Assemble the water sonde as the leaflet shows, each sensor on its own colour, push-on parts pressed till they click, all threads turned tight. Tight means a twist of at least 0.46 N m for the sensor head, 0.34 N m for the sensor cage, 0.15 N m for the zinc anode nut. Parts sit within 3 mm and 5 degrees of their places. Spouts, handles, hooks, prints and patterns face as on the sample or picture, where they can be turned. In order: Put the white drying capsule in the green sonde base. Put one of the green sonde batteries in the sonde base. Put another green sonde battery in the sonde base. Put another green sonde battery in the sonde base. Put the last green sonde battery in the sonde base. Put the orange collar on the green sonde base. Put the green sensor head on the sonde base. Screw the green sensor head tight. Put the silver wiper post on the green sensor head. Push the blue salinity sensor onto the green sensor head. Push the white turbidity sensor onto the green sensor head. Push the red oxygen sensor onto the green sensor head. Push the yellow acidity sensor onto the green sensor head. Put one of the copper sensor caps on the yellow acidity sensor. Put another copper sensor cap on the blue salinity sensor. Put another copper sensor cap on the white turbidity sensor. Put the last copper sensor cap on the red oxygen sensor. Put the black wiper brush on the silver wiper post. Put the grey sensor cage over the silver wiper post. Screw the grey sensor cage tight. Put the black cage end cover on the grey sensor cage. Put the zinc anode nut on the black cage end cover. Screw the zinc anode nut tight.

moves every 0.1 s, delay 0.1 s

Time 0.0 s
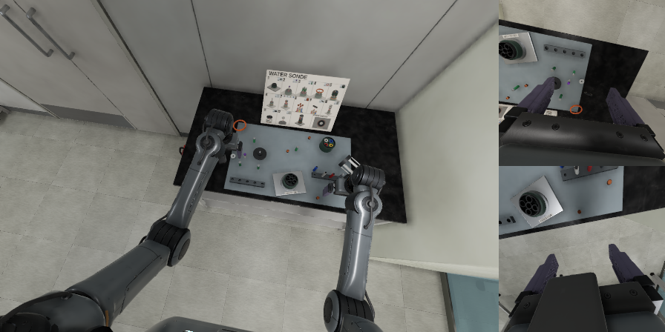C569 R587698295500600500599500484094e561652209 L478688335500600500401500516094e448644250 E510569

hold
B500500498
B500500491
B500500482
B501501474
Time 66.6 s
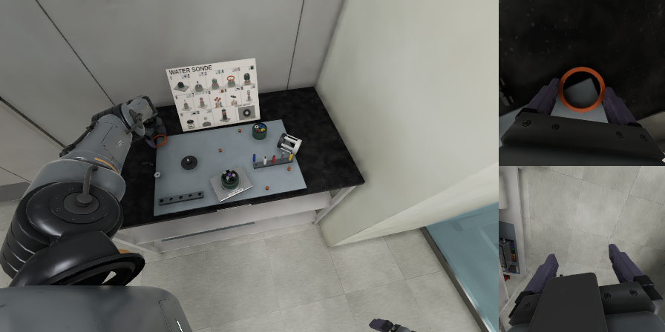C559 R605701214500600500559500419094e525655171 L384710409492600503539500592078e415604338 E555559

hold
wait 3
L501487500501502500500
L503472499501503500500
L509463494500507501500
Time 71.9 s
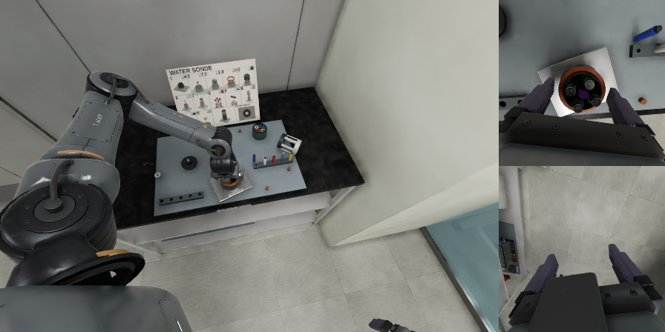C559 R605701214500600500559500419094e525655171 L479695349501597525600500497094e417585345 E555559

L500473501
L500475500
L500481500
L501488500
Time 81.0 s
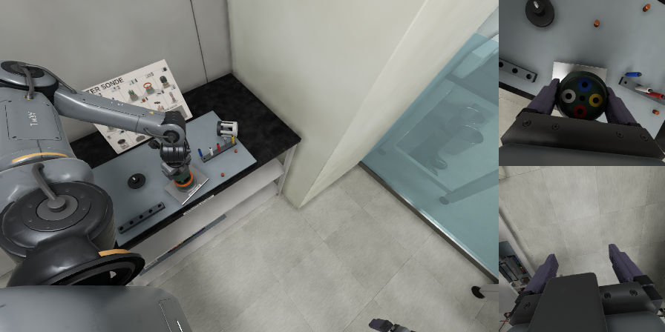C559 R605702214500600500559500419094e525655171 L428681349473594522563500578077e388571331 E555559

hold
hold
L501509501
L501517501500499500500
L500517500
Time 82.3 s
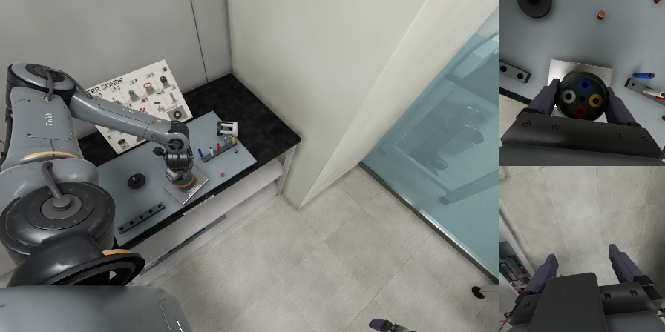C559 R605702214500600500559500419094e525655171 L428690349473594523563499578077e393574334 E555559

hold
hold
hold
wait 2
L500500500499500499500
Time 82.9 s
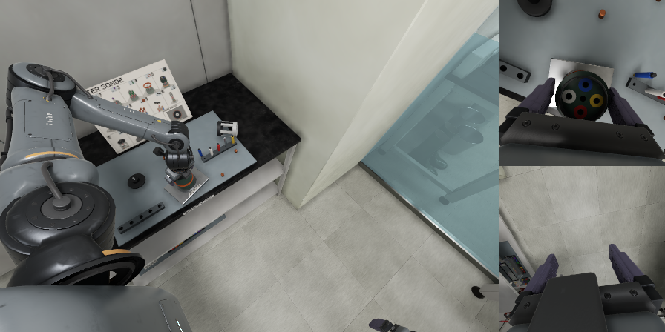C559 R605702214500600500559500419094e525655171 L428690349473594522563500578092e393574335 E555559

L501500500496500495500
L501500499492500491500
L501500499490500488500
L502499499490500487500
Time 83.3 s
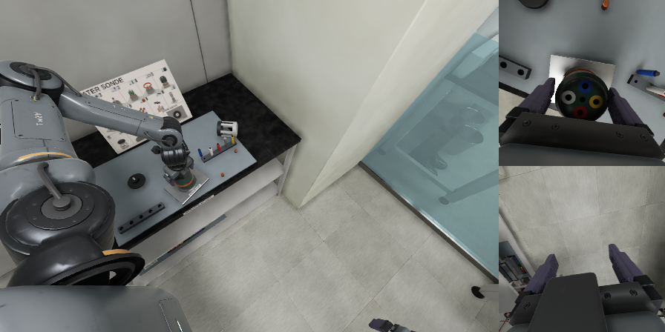C559 R605702214500600500559500419094e525655171 L429690348482597514562500578092e389571332 E555559

L503499499491500488500
L503499499492497489500e487497489
L502500500495479492500
L501500500498459497500
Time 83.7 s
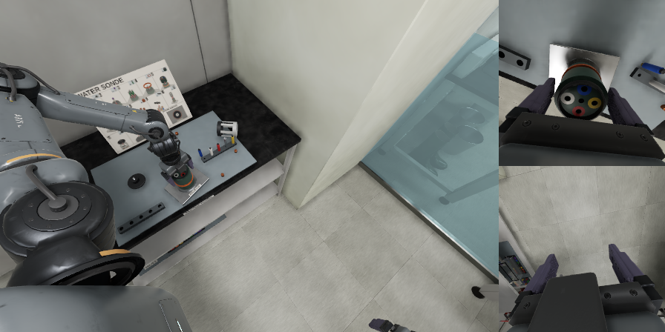C559 R605702214500600500559500419094e525655171 L430690348499600501557500582092e383568327 E555559

L500500499500451500500
L500500500500450500500
L500500500500450500500
L500500500500450500500
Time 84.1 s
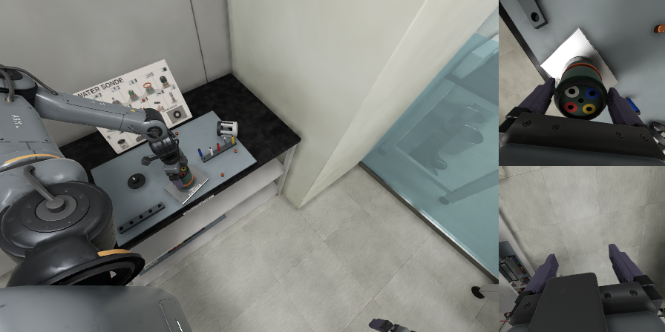C559 R605702214500600500559500419094e525655171 L430690348500600500486500599092e382568326 E555559

L500500500500450500500e497503498
L500500500500450500500
L500500500500450500500
L500500500500450500500
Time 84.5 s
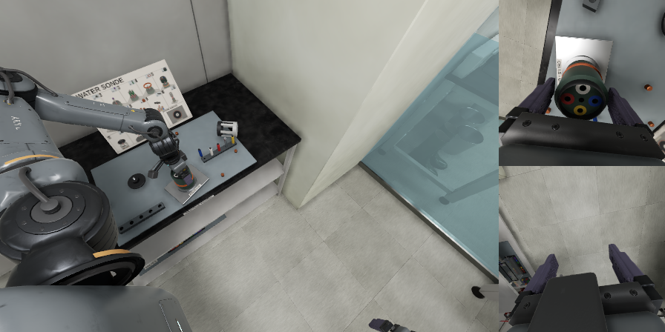C559 R605702214500600500559500419094e525655171 L430690348500600500421500562092e381569325 E555559

L500500500500450500500
L500500500500451500500e497503498
L500500500500461500500
L500500500500473500460
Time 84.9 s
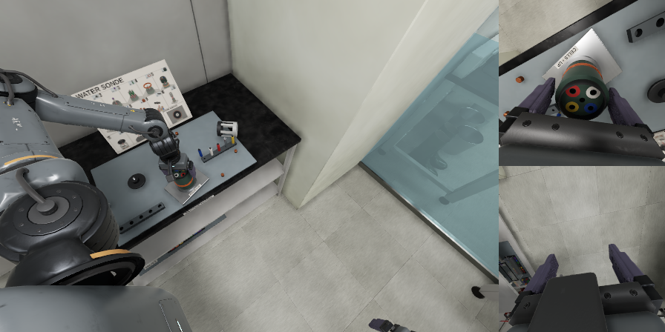C559 R605702214500600500559500419094e525655171 L430690348499600500400499492092e381569325 E555559

L500500500500484500460
L500500500500493500460
L500500500500498500500
L501500500500499499460
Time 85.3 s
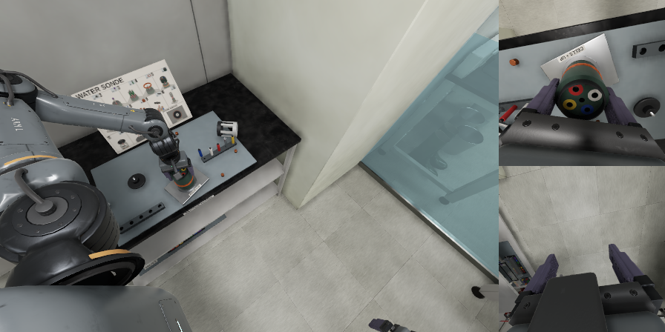C559 R605702214500600500559500419094e525655171 L430690348499600500404499472078e381570325 E555559

L501500500500500499490
L501500501500504500490
L501500501500522500490
L501500501500542500500
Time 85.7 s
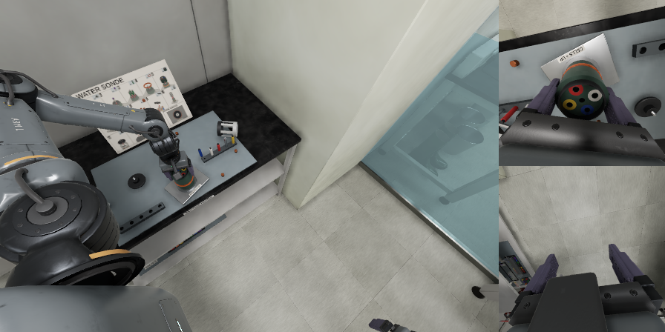C559 R605702214500600500559500419094e525655171 L430690348499600500402499478077e381570325 E555559

L500500501500551500500
L500500501500552500500e498500499
L500500501500552500500
L500500501500552500500
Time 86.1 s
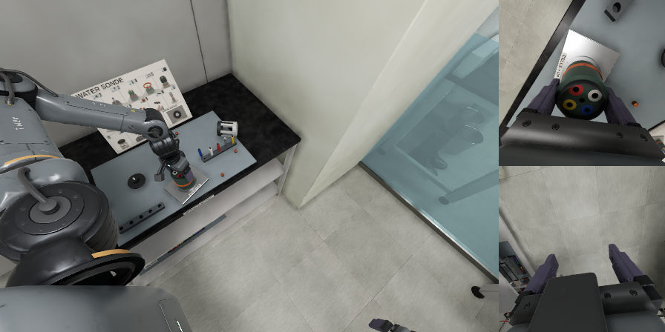C559 R605702214500600500559500419094e525655171 L430690348499600500414499552077e381569325 E555559

L500500501500552500500
L500500501500552500500
L500500501500553500500
L499500501500552500500
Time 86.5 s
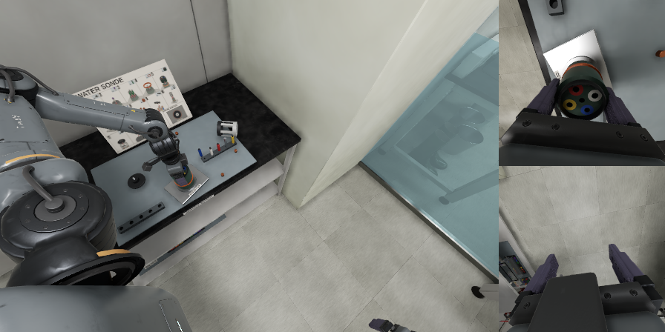C560 R605702214500600500559500419094e525655171 L430690348500600500478500597077e382568326 E555559

L499500501500552500500e501500501
L499500501500552500500
L499500502500552500500
L499500502500552500500
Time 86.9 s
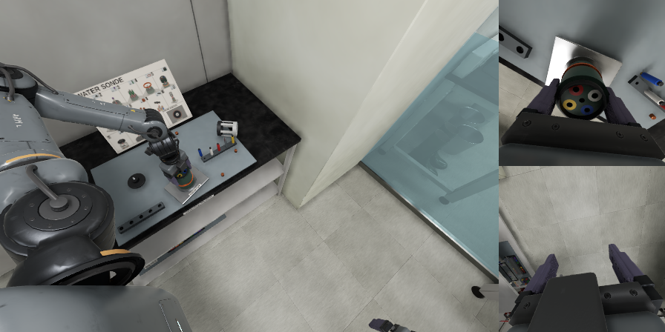C560 R605701214500600500559500419094e525655171 L430690348500600500555500584077e382567326 E555559

L499500502500552500500e501501501
L500500502500552500500
L500500502500552500500
L500501502500552500500
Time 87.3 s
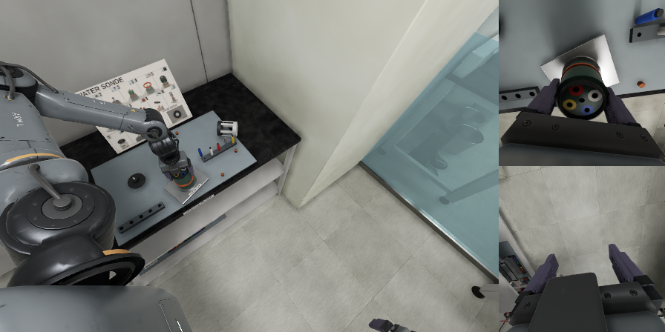C560 R605701214500600500559500419094e525655171 L430690348500600500600500509077e383566327 E555559

L500501502501553500500
L500501502501552500500e501501501
L500501502500552500500
L500501502500552500500
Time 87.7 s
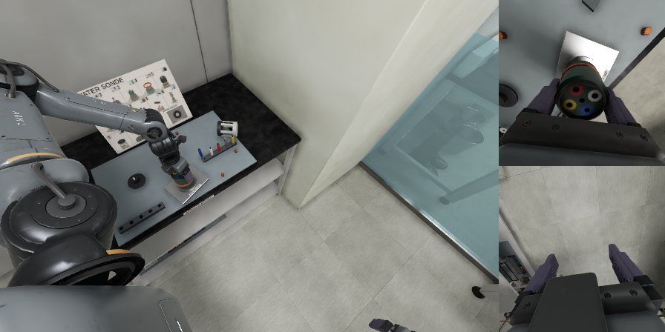C559 R605701214500600500559500419094e525655171 L430690348500600500582500443077e383566327 E555559

L500501502500552500500
L501501502500552500500
L501501502500552500500e499502500
L501501502500552500500
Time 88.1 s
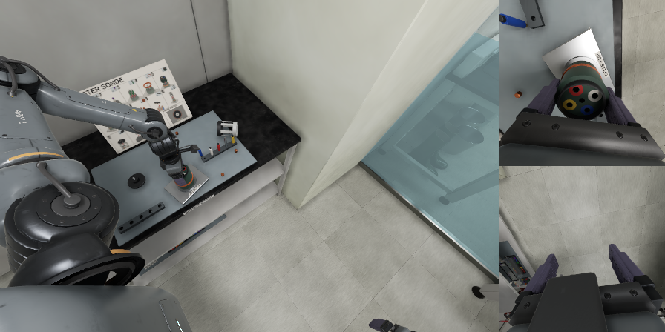C559 R605701214500600500559500419094e525655171 L430690348500600499516499401077e384565328 E555559

L501501502500552500500
L501501502500550500500
L501501501500540500500
L501501501500528500515
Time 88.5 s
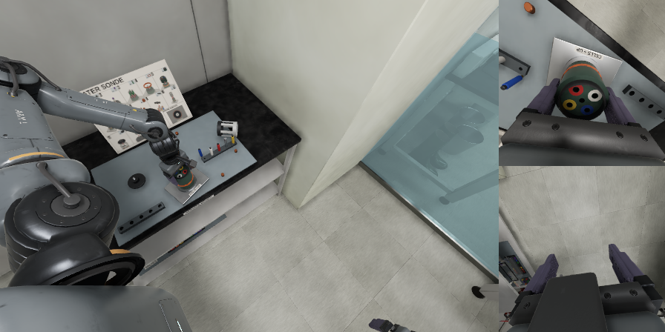C559 R605702214500600500559500419094e525655171 L430690348500600499443499418077e384565328 E555559

L501501501500517500500
L501501501500508500500
hold
hold
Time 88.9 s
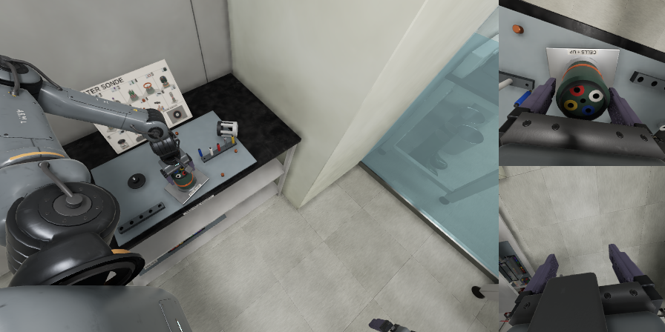C559 R605702214500600500559500419094e525655171 L430691348500600500426500433092e385565328 E555559

L499500500500500500500
hold
hold
hold
L500500499500478500500
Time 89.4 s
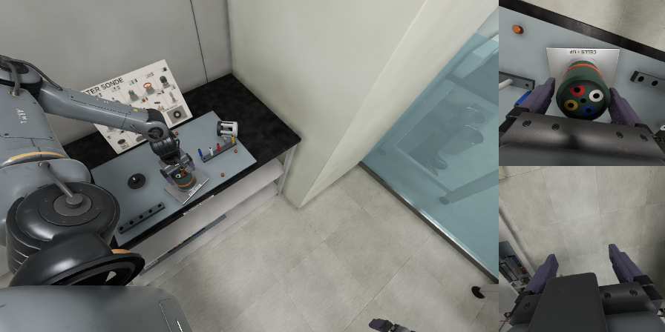C559 R605702214500600500559500419094e525655171 L430691348500600500426500433092e385565328 E555559

L500500499500455500500
L500500500500448500500
L500500500500448500500e497503498
L500500500500448500500
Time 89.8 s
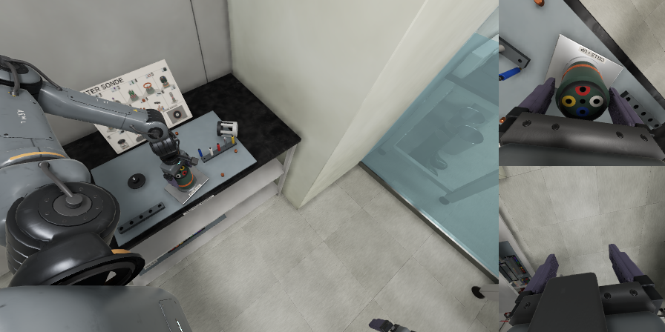C559 R605702214500600500559500419094e525655171 L430691348500600500471500404092e385565328 E555559

L500500501500448500500
L500500500500448500500
L500499500500449500500
L500499500500448500500
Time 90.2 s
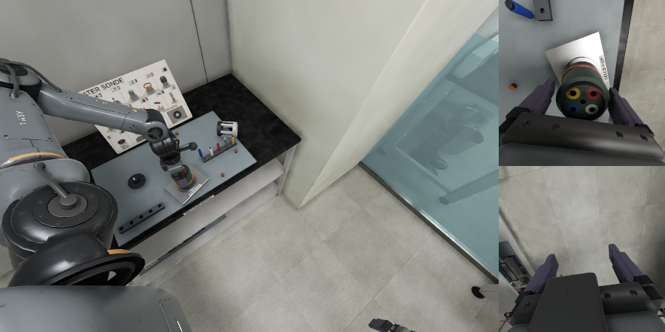C559 R605702214500600500559500419094e525655171 L430691348500600500548500412092e384566328 E555559

L500500500500448500500e496503497
L501500500500448500500
L501500500500448500500
L500500500500448500500
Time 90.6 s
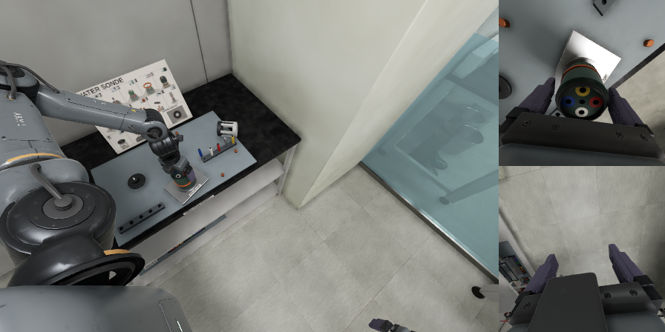C559 R605702214500600500559500419094e525655171 L430690348501600500597499474092e383566327 E555559

L500500500500448500500
L499500500500448500500
L500500500500448500500
L500500500500448500500e497504498
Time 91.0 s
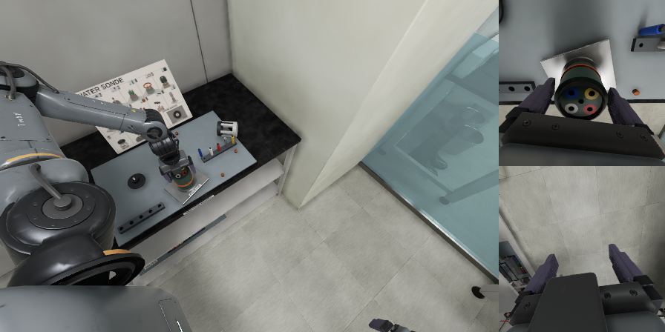C559 R605701214500600500559500419094e525655171 L430690348500600500586499551092e383566327 E555559

L500500500499448500500
L500500500499448500500
L500500500500448500500
L500500500500448500500
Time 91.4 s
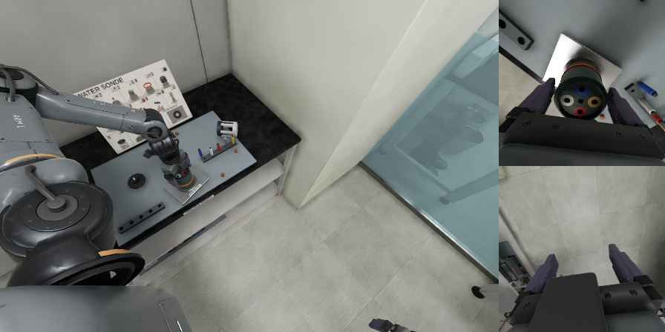C559 R605702214500600500559500419094e525655171 L430690348500600500523500597092e382568326 E555559

L500500500500448500500
L500500500500448500500e497504498
L500500500500448500500
L500500500500448500500
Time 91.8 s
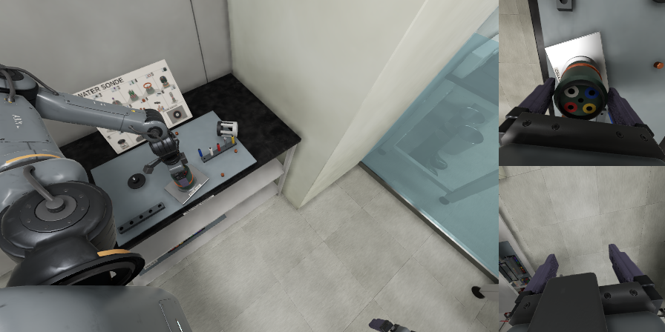C559 R605702214500600500559500419094e525655171 L430690348500600500446500584092e382568326 E555559

L500500500500448500500
L500500500500448500500
L500500500500450500500
L500500500500460500500e498503499
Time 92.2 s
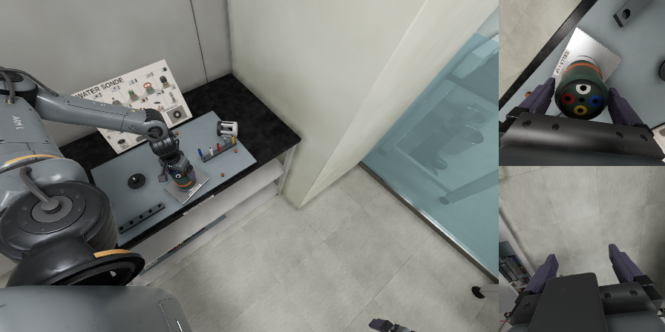C559 R605701214500600500559500419094e525655171 L430690348499600500402499519092e382569326 E555559

L500500500500472500460
L500500500500484500460
L500500500500492500460
L500500500500497499460
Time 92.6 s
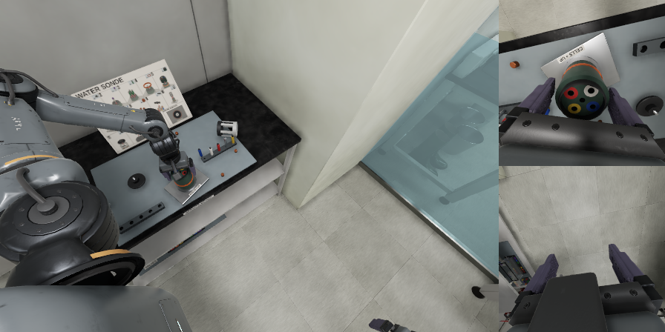C559 R605701214500600500559500419094e525655171 L430690348499600500403499474086e381570325 E555559

L501500500500500499490
L501500500500500499490
L501500500500500499490
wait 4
L501500500500523499500
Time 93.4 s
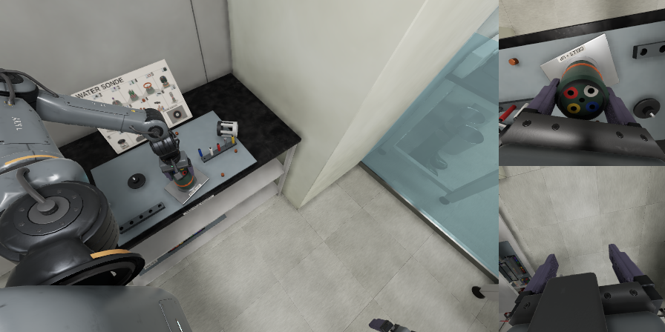C559 R605701214500600500559500419094e525655171 L430690348499600500404499471077e381570325 E555559

L501500500500546499500
L501501500500554499500
L500501500500554499500e499500500
L500501500500553500500
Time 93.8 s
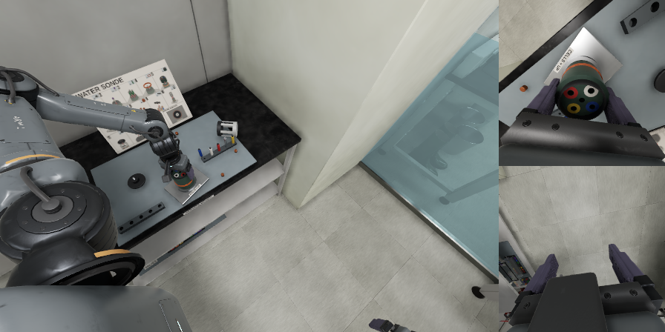C559 R605701214500600500559500419094e525655171 L430690348499600500403499526077e382569326 E555559

L500501500500553500500
L500502500500554500500
L499502500500554500500
L499502501500554500500e499502500
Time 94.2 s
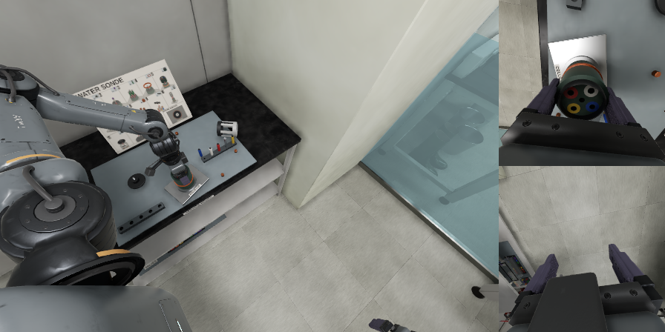C559 R605702214500600500559500419094e525655171 L430690348500600501453499588077e382568326 E555559

L499502501500554500500
L499503501500554500500
L499503501500554500500
L499503502500553500500
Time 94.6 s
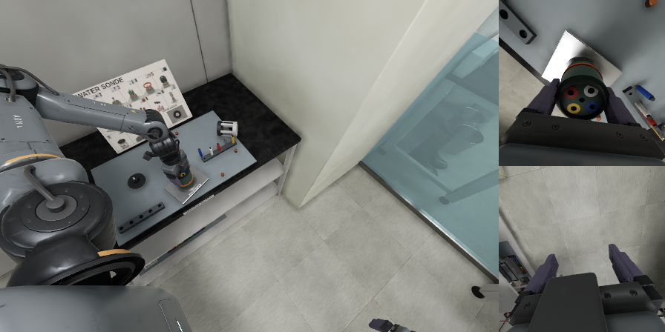C559 R605702214500600500559500419094e525655171 L430691348500600501534499594077e382568326 E555559

L499503502500553500500
L499504502500554500500
L499504502500554500500e503502503
L499504503500553500500e502503502
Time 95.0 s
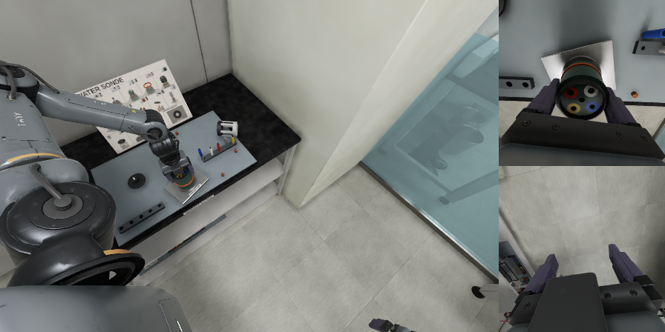C559 R605702214500600500559500419094e525655171 L430691347501600500592499538077e383566327 E555559

L500505503500553500500e503504503
L500505503500554500500
L500505503500554500500
L500505503501554500500
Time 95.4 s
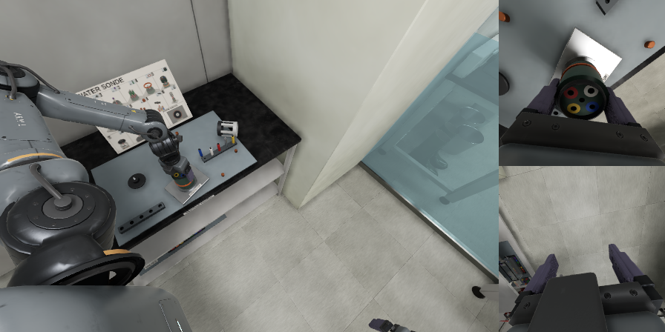C559 R604702214500600500559500419094e525655171 L430691347500600500591499458077e383566327 E555559

L501506503501552500500
L501506503501543500500
L501506502501531500500
L501506502501517500500
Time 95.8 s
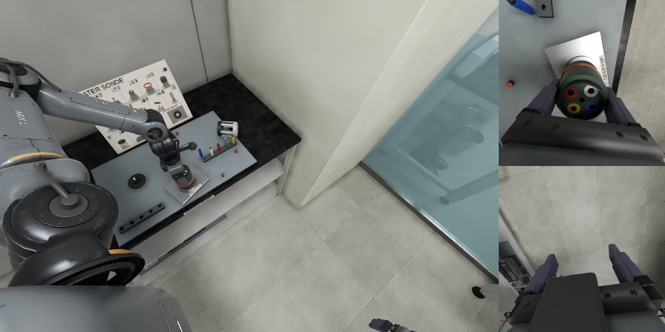C559 R604702214500600500559500419094e525655171 L430691347500600499537499407077e384566328 E555559

L501506502501506500500
hold
hold
L502506502501508500500
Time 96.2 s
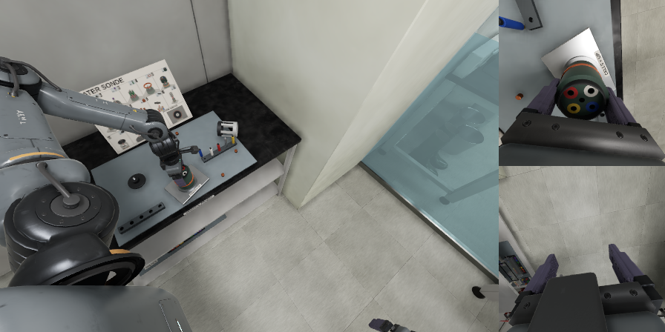C559 R604702214500600500559500419094e525655171 L430691348500600499522499402077e384565328 E555559

L501506502501516500500
L501506502501512500500
hold
hold
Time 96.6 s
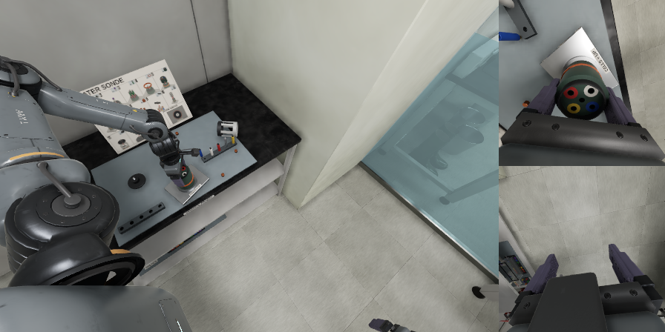C559 R604702214500600500559500419094e525655171 L430691348500600499506499400077e385565328 E555559

L502506502501509500500
L502506502501516500500e500506501
L502506502501511500500e501504501
L502506502501504500500e502502502
